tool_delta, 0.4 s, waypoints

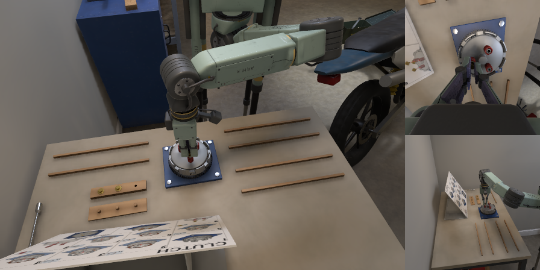R -56 552 406, 0 100 0, -1 0 100, 6. Base. Camera 661, -3 77 64, 100 4 0

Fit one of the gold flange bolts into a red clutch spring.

R500500506500500500494 B499500500
